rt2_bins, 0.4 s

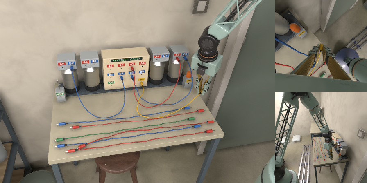R 190 -562 77, -17 -14 -97, -65 76 1, 12. Base. Camera 772 299 847, -20 -75 -63, -97 22 4

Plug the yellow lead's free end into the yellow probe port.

0 129 114 123 128 128 188 255 128 128 128
